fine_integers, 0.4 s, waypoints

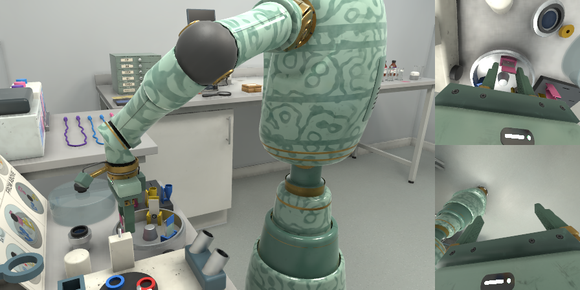R 185 -570 290, 0 0 -100, 0 -100 0, 110. L 313 496 66, 1 0 -100, 80 -60 0, 38. Base. Camera -139 1014 483, 38 -86 -33, -91 -41 1
18488,-57015,29026,31415,4,-15,11000,31335,49603,6648,28057,14114,108,3755,0,0,0

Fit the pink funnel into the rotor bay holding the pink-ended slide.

18494,-57034,29018,31416,3,-7,11000,31331,49549,8829,28048,14113,118,3755,1,-2,-1
